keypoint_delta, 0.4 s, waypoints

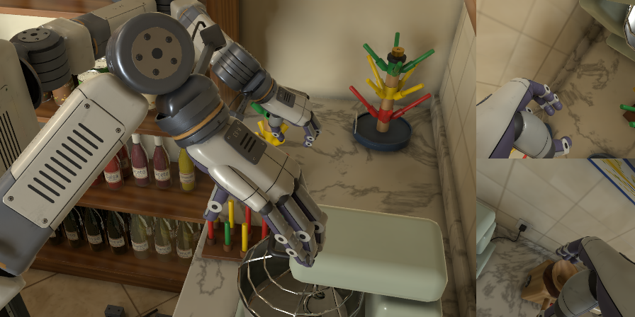R 21 414 393, 0 100 0, 93 0 -36, 96, tips 15 -12 123, 21 106 124, 4 106 125, -13 107 122, -28 104 102. L 113 665 889, 13 94 33, -96 4 27, 41, tips 15 -19 124, 24 -74 125, 6 -74 125, -10 -40 66, -21 -39 60. Base. Camera 969, -1 63 78, 100 1 0

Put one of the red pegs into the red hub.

R500500500500501499500500499 L438571395562471553553469511t500500500i500500500r500500500l500500500 B500500500
